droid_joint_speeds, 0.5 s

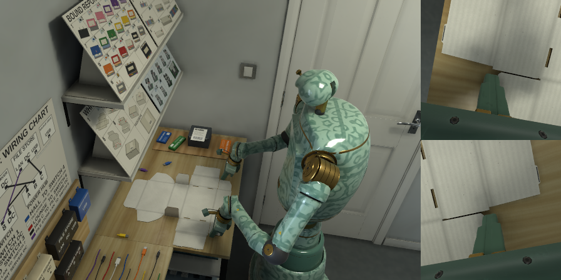R joints 7 23 -30 110 40 -101 68, 401 -196 17, 33 -3 -94, -4 -100 1, 0. L joints 30 36 -60 106 50 -92 84, 417 175 16, 32 1 -95, -5 -100 -2, 0. Torso joints 369. Base. Camera 362 1271 1375, 6 -79 -61, -99 -12 5

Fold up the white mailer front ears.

[0.05, -0.08, 0.03, 0.18, 0.16, -0.37, 0.15, 1.00, 0.09, -0.02, 0.01, 0.18, 0.19, -0.31, 0.19, 1.00, -0.001, 0.000, 0.000, 0.000]
